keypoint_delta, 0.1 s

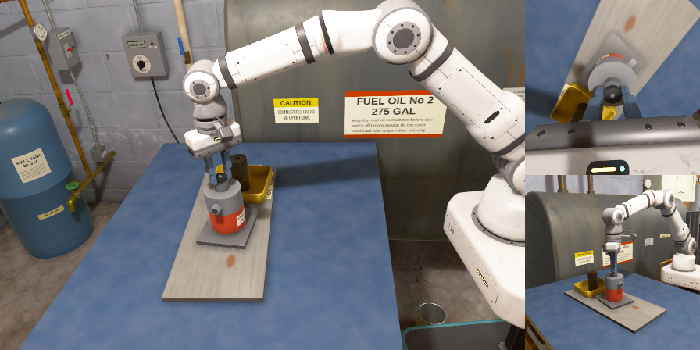R -144 510 784, 0 100 0, -85 0 -52, 26. Camera 679, -5 55 83, 100 9 0

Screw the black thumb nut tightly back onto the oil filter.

R500500501480501478519501522
